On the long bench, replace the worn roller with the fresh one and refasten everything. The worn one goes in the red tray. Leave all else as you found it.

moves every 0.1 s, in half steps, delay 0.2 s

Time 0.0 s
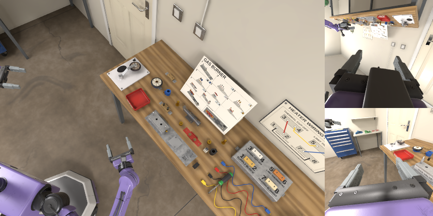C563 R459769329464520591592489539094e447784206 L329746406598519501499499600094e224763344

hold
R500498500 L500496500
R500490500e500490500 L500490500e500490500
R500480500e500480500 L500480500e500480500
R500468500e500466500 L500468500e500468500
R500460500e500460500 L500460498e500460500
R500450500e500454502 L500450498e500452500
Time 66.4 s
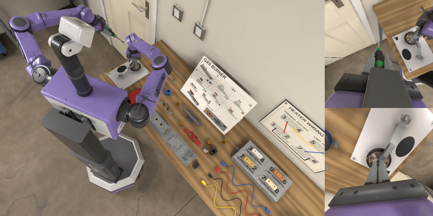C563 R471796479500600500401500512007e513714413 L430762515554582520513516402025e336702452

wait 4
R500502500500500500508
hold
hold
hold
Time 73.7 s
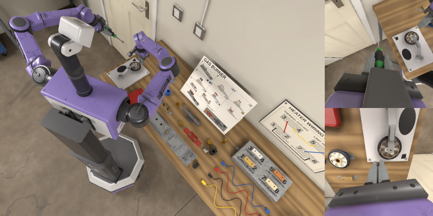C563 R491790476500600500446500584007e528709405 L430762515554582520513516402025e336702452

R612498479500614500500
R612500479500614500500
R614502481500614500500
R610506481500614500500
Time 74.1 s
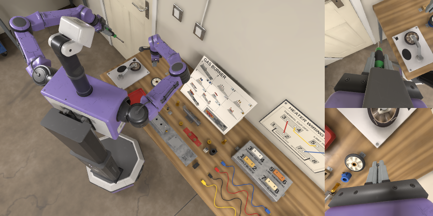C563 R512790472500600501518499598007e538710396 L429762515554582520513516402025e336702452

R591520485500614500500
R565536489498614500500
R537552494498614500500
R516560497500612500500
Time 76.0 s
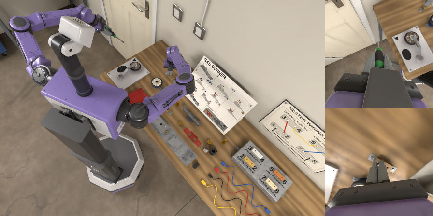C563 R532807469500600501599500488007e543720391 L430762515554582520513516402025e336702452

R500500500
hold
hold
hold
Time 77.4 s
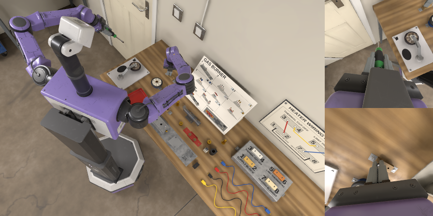C563 R532807469500600501599500488007e543720391 L429762515554582520513516402025e336702452

R504502499
hold
R502502502
hold
R498500502
hold
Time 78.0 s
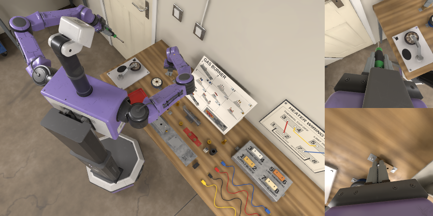C563 R532807469500600500599500488007e543721392 L430762515554582520513516402025e336702452

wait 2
R500504500
R500508498
R500510498
R500508500
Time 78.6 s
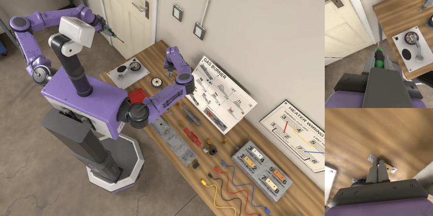C563 R532808469500600500599500488007e543721392 L430762515554582520513516402025e336702452

hold
hold
hold
R500502500500500500508
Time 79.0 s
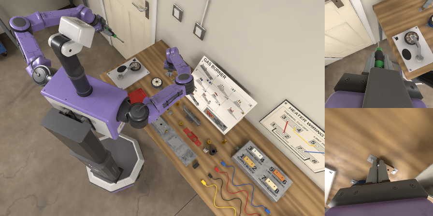C563 R532809469500600500599500488007e543721392 L430762515554582520513516402025e336702452

hold
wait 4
R500498500
R500492498
R500482498500502500500
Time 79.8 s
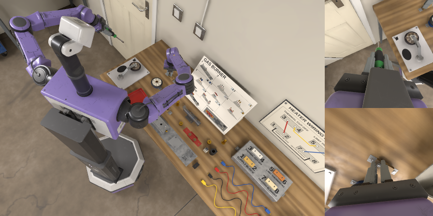C563 R532809469500600500599500488015e543722392 L430762515554582520513516402025e336702452

R500464500500508500500
R496446501500518500500
R471434495500530500500
R439434490500540500500
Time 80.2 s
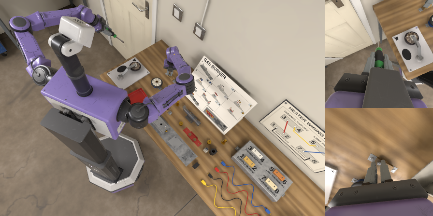C563 R532805469500600501599500484015e544718391 L430762515554582520513516402025e336702452

R407454487500546500500
R386480485498550500500
R376496484498550500500
R376500484498552500500
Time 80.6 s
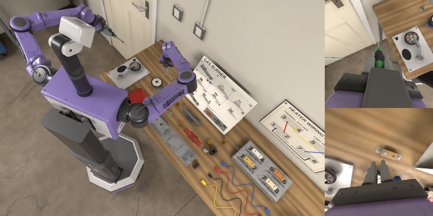C563 R520794467500600501591500459015e543713391 L430762515554582520513516402025e336702452

R376500484500552500500
R375500482500552500500
R375500482500552502500
R375500482500552502500
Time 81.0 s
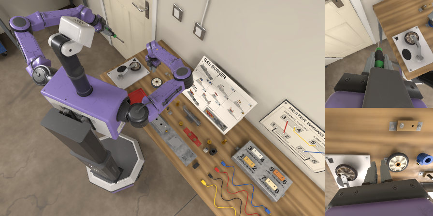C563 R493794464501600500570500428015e537713398 L430762515554582520513516402025e336702452

R376500484500552502500
R376500484500552500500
R376500484500552500500
R378502484500550500500
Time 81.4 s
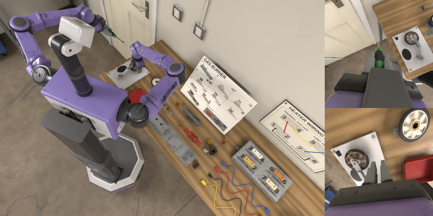C563 R472794462500600500545500411015e528715405 L430762515554582520513516402025e336702452

R392512486500550502500
R413524488500546502500
R448538493500538502500
R477544496500528500500
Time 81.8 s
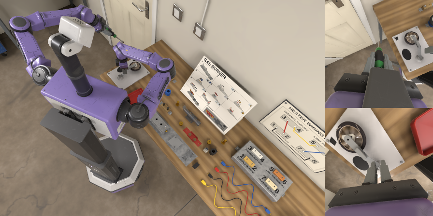C563 R449796459500600500510500401015e515720412 L429762515554582520513516402025e336702452

R498532498500516500500
R502514500
hold
hold
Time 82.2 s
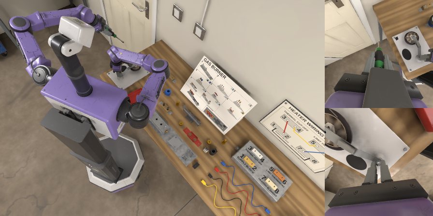C563 R446802458500600500497500400015e512724413 L430762515554582520513516402025e336702452

hold
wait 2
R502508500
R502514500
R500514500
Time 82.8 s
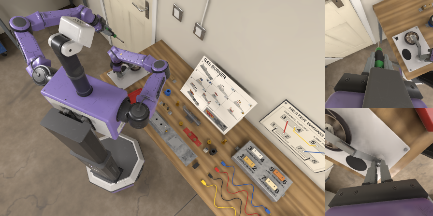C563 R446803458500600500497500400015e512724413 L430762515554582520513516402025e336702452

R500506500
hold
hold
R500500500500500500492
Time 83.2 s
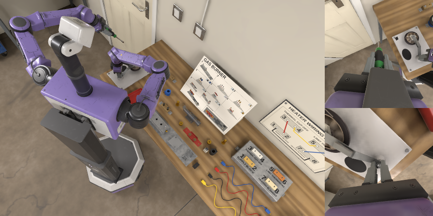C563 R446805458500600500497500400015e512725413 L430762515554582520513516402025e336702452

hold
R500500500500500500497
hold
R500500500500476500500
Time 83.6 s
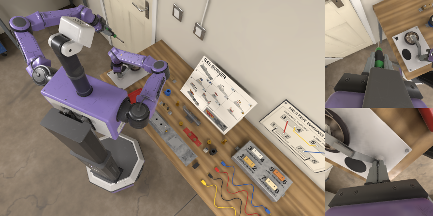C563 R446805458500600500497500400007e512725413 L430762515554582520513516402025e336702452

R500500500500436500500
R500500500500402500500
R500500500500386500500
R500500500500382500500
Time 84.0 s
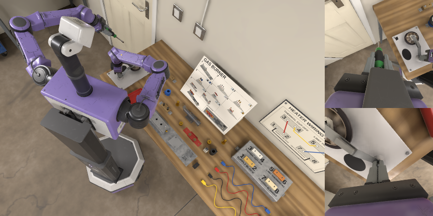C563 R446805458500600500523500403007e512723413 L430762515554582520513516402025e336702452

R500498500500382500500
R500498500500382500500
R500498500500382500500
R500498500500382500500
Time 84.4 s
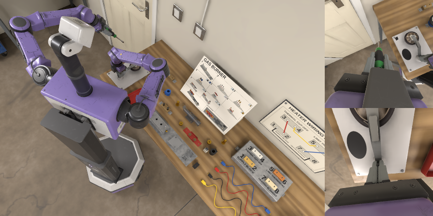C563 R446805458500600500584500445007e510720414 L430762515554582520513516402025e336702452

R500498500500382500500
R500498500500382500500
R500498500500382500500
R500498500500380500500
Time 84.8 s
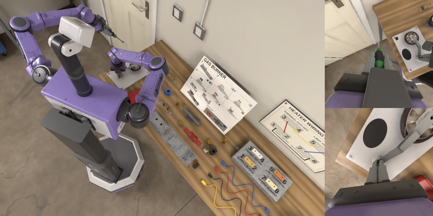C563 R446805458500600500598500520007e509717414 L430762515554582520513516402025e336702452

R502498500500382500500
R502498500500382500500
R502498500500382500500
R502498500500382500500
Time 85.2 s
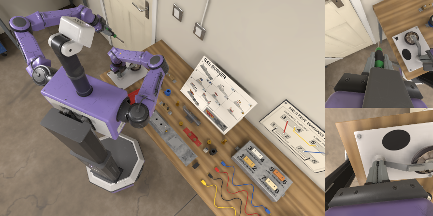C563 R446804458500600500556500583007e509715414 L429762515554582520513516402025e336702452

R502498500500382500500
R502498500500382500500
R502498500500382500500
R502498500500382500500
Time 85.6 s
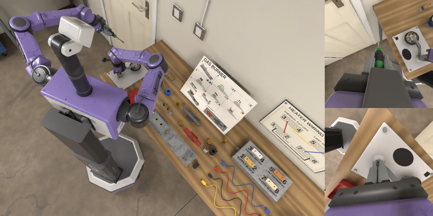C563 R446804458500600500472500596007e508713414 L429762515554582520513516402025e336702452

R502498500500382500500
R500498500500382500500
R500498500500382500500
R500498500500382500500
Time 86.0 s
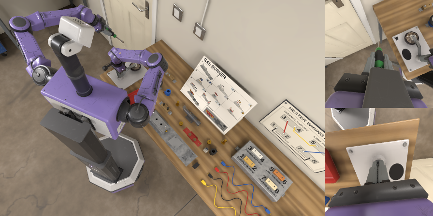C563 R446804458500600500418500557007e507712415 L429762515554582520513516402025e336702452

R500498500500382500500
R500498500500404500500
R500498500500446500500
hold
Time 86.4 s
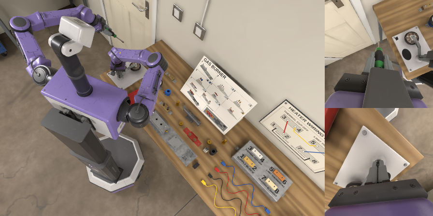C563 R446804458500600500402500478007e507711415 L430762515554582520513516402025e336702452

hold
hold
hold
R500498500500500500508
hold
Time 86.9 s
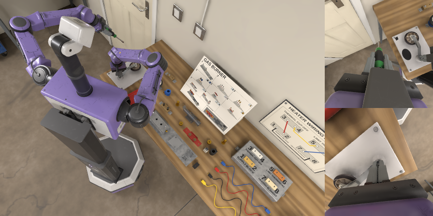C563 R446804458500600500405500470007e506711415 L430762515554582520513516402025e336702452

hold
hold
R502500500500506500500
R502500500500544500500
R500500500500586500500
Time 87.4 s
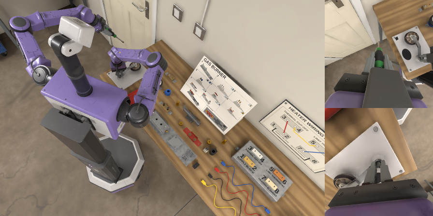C563 R446804458500600500405500470015e506711415 L429762515554582520513516402025e336702452

R500500498500614500500
R500500498500622500500
R500500500500624498500
R500500500500624500500
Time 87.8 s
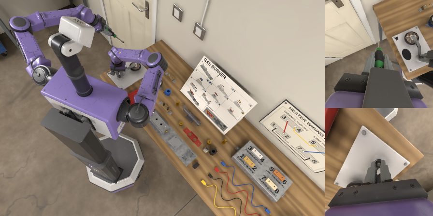C563 R446804458500600500406500535015e507712414 L429762515554582520513516402025e336702452

R500500500502622500500
R500500498502622500500e502502500
R500500498500622500500
R500500498500622500500
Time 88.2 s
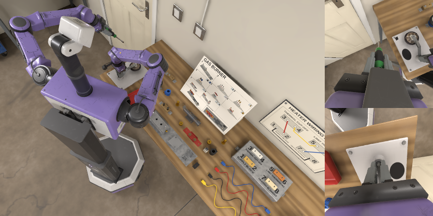C563 R446804458500600500460500592015e508713414 L430762515554582520513516402025e336702452

R500500500500622500500
R500500500500624500500
R500498500500624500500
R502500500500624500500
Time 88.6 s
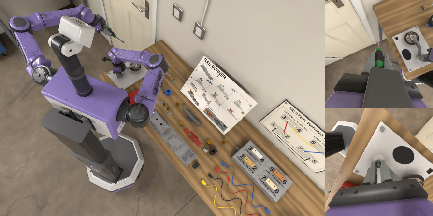C563 R446804458500600500529500596015e508715414 L430762515554582520513516402025e336702452

R502500500500622500500
R500500500500622500500
R500498500502622500500
R500500498500622500500
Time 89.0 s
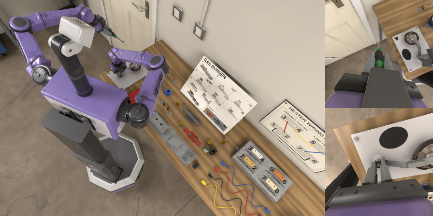C563 R446804458500600500593500536015e510717414 L430762515554582520513516402025e336702452

R500500498500622500500
R500500500500622500500
R500500500500624498500
R500500500500624498500
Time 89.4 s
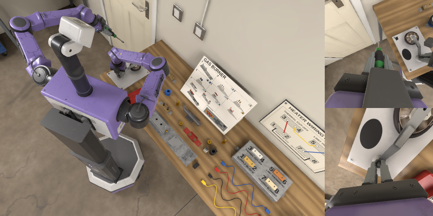C563 R446804458500600500591500458015e511720414 L430762515554582520513516402025e336702452

R500500498500622500500
R500500500500622500500
R500500500500622500500
R500500500500616500500
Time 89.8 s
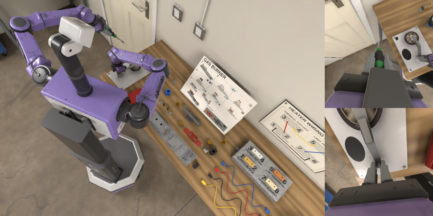C563 R446804458500600500542500409015e512724413 L429762515554582520513516402025e336702452

R500500500500578500500
R500500498500536500500
hold
hold
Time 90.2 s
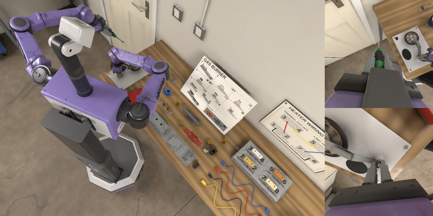C563 R446804458500600500480500402015e513727413 L430762515554582520513516402025e336702452

hold
R502500500500500500492
hold
hold
R500500500500500500497
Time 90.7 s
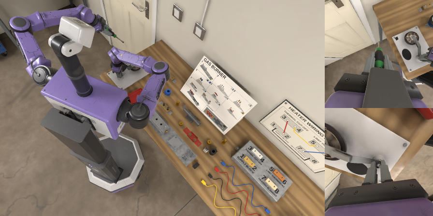C563 R446804458500600500478500402007e513727413 L430762515554582520513516402025e336702452

R500500500500476500500
R500500500500432500500
R500500500500396500500
R500500500500380500500
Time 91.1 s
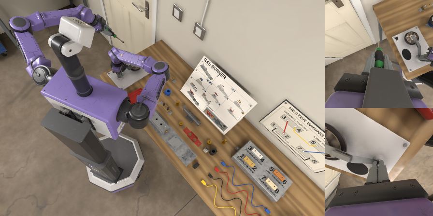C563 R446804458500600500487500401007e512726413 L430762515554582520513516402025e336702452

R500500500500378500500
R500500500500378500500
R500500500500378500500
R500500500500378500500
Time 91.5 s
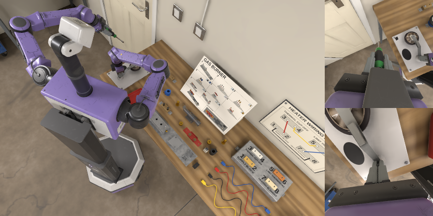C563 R446804458500600500560500420007e511722414 L430762515554582520513516402025e336702452

R500500500500376500500
R500500500500376500500
R500500500500378502500
R500500500500378502500
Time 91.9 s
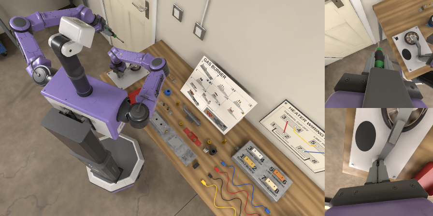C563 R446804458500600500599500488007e510719414 L430762515554582520513516402025e336702452

R500500500500378500500
R500500500500376500500
R500500500500376500500
R500500500500378500500
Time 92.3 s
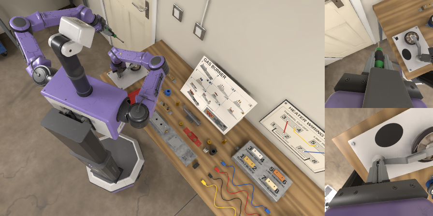C563 R446804458500600500571500571007e509716414 L430762515554582520513516402025e336702452

R500500500500378500500
R500500500500378500500
R500500500500378500500
R500500500500376500500
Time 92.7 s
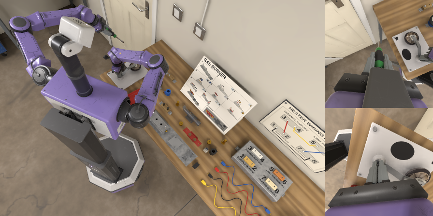C563 R446804458500600500498500600007e508714414 L430762515554582520513516402025e336702452

R500500500500376500500
R500500500500378500500
R500500500500378500500
R500500500500378500500
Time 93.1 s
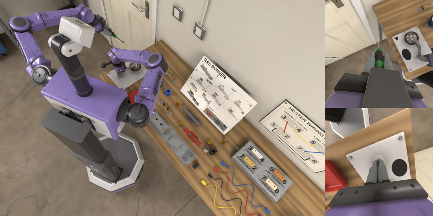C563 R446804458500600500427500568007e507712414 L430762515554582520513516402025e336702452

R500500500500376500500
R500500500500376500500
R500500500500400500500
R500500500500444500500
